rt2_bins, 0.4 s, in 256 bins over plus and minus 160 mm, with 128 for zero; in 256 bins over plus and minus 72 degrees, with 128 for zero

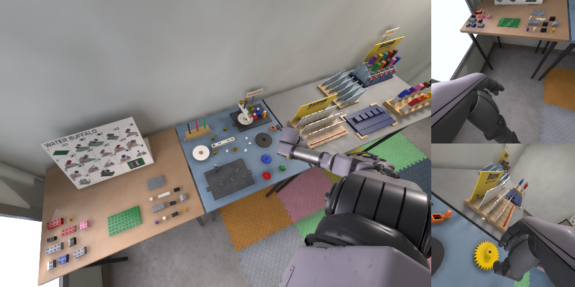R 155 -685 118, 0 0 -100, -51 -86 0, 29, tips 15 25 124, 22 68 125, 5 69 125, -11 40 66, -27 38 59. L 77 288 172, -41 -34 -84, -86 -17 49, 96, tips 15 12 123, 26 -105 124, 5 -106 125, -16 -106 122, -40 -102 103. Base. Head -53 60. Camera 200 -53 976, 30 -40 -87, -80 -60 0

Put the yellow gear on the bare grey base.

0 118 104 121 127 128 114 177 128 128 128 128 128 128 128 128 128 128 128 128 128 128 128 128 128 128 128 128 128 0 128 128 128 128 128 128 128 128 128 128 128 128 128 128 128 128 128 128 128 128
